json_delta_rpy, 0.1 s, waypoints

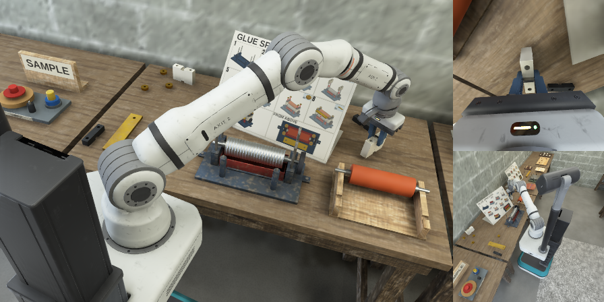R 658 -456 67, 19 -9 -98, 45 89 0, 22. Base. Camera -356 -367 794, 69 27 -67, 42 -91 6

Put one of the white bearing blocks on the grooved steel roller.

{"arm": {"position": {"x": -7.6, "y": 7.1, "z": 38.4}, "rotation": {"roll": -0.1, "pitch": -0.3, "yaw": 0.1}, "grip": 0.09}, "base": {"forward": 0.9, "left": 0.0, "turn_left": 0.0}}
